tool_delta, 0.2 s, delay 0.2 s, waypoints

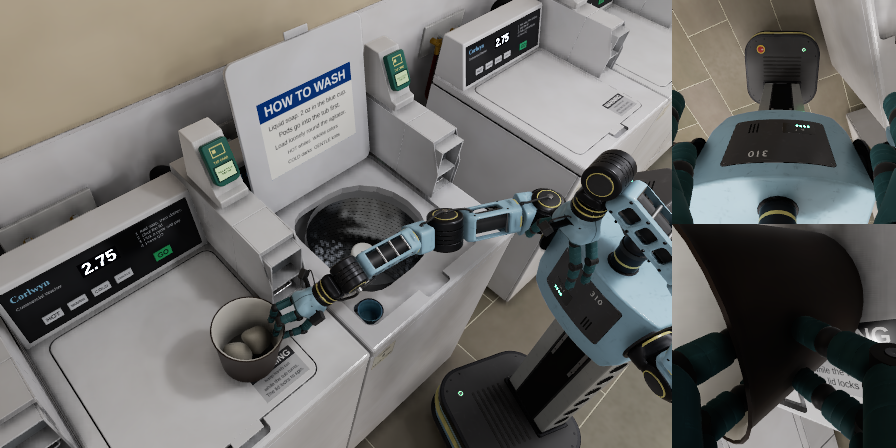R -61 1121 616, -70 67 -24, 64 74 21, 11, tips 19 -15 129, 19 12 129, -19 12 129, -19 -14 129. L 490 810 624, 0 100 0, -36 0 93, 112, tips 19 66 131, 19 -66 131, -19 -66 131, -19 66 131. Camera 2127, 5 77 64, 100 -7 0

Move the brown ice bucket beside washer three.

R496516476481500500489t500509497i500486494m500486494r500513495 L501500500500500500500
